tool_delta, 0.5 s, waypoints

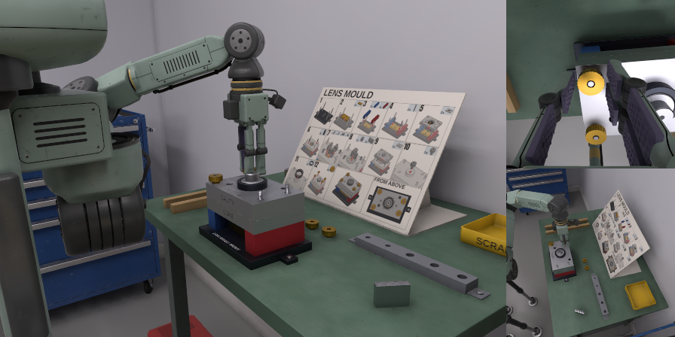R -15 205 849, 0 100 0, 46 0 -89, 34. Base. Camera 1188, -1 24 97, 100 4 0

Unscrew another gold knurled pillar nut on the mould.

R500500500500500640500 B500500500
